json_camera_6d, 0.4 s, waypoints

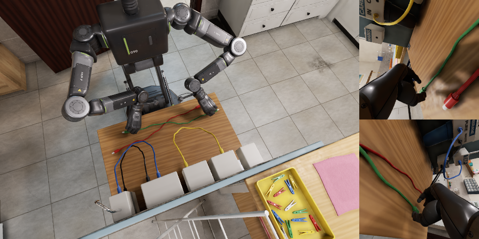R -272 52 1069, -52 44 73, 20 90 -39, 16, tips 15 25 124, 15 68 125, 7 43 74, -10 41 66, -22 40 59. L 185 -54 1123, 47 17 87, -37 -85 37, 14, tips 15 -26 124, 15 -67 126, 6 -44 74, -10 -40 66, -22 -39 60. Base. Camera 1048, 2 -38 -93
{"right": {"position": [-0.272, 0.052, 1.069], "rotation": [0.829, 0.053, 0.557, 0.204, 0.899, -0.389], "gripper": 0.016, "thumb": [0.015, 0.025, 0.124], "index": [0.015, 0.068, 0.125], "middle": [0.007, 0.043, 0.074], "ring": [-0.010, 0.041, 0.066], "little": [-0.022, 0.040, 0.059]}, "left": {"position": [0.185, -0.054, 1.123], "rotation": [-0.802, 0.492, 0.339, -0.369, -0.854, 0.366], "gripper": 0.014, "thumb": [0.015, -0.026, 0.124], "index": [0.015, -0.067, 0.126], "middle": [0.006, -0.044, 0.074], "ring": [-0.010, -0.040, 0.066], "little": [-0.022, -0.039, 0.060]}, "base": [0.000, 0.000, 0.000]}

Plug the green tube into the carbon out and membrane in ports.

{"right": {"position": [-0.271, 0.064, 1.087], "rotation": [0.829, 0.052, 0.557, 0.205, 0.898, -0.389], "gripper": 0.008, "thumb": [0.015, 0.031, 0.124], "index": [0.015, 0.062, 0.125], "middle": [0.007, 0.043, 0.074], "ring": [-0.010, 0.041, 0.066], "little": [-0.022, 0.040, 0.059]}, "left": {"position": [0.185, -0.042, 1.142], "rotation": [-0.802, 0.492, 0.339, -0.369, -0.854, 0.367], "gripper": 0.003, "thumb": [0.015, -0.033, 0.124], "index": [0.016, -0.056, 0.126], "middle": [0.006, -0.044, 0.074], "ring": [-0.010, -0.040, 0.066], "little": [-0.022, -0.039, 0.060]}, "base": [0.000, 0.000, 0.000]}
